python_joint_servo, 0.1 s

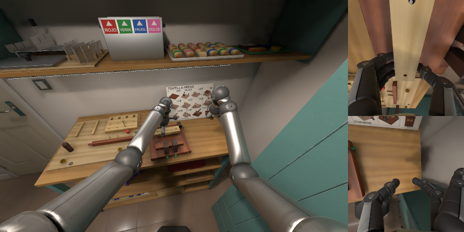R joints 39 6 -5 88 -18 -109 94, 698 -269 230, 33 -21 -92, 17 -94 28, 27, tips 0 -23 145, 23 101 130, 0 22 147, -23 101 131. L joints 50 -9 -16 50 -12 -105 40, 684 86 110, -3 18 -98, -98 -20 -1, 43, tips 0 31 144, 23 -30 146, 0 -30 146, -23 -30 146. Torso joints 851. Base. Head 0 41. Camera 141 -1 726, 75 0 -66, 0 -100 0
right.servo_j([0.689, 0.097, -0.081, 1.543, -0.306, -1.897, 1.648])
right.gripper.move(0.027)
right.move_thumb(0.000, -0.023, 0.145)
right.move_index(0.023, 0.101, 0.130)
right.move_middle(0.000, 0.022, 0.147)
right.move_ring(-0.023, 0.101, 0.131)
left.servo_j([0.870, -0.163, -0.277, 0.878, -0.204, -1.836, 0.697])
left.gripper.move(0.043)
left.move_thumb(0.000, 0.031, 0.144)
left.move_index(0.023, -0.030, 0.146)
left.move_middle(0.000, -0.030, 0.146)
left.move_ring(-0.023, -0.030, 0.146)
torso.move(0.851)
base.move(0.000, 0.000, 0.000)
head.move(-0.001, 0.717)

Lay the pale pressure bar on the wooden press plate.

right.move_thumb(0.000, -0.024, 0.145)
right.move_index(0.023, 0.103, 0.129)
right.move_ring(-0.023, 0.103, 0.128)
left.servo_j([0.865, -0.162, -0.279, 0.872, -0.203, -1.824, 0.697])
left.gripper.move(0.029)
left.move_thumb(0.000, -0.005, 0.130)
left.move_index(0.023, -0.010, 0.140)
left.move_middle(0.000, -0.008, 0.140)
left.move_ring(-0.023, -0.008, 0.140)
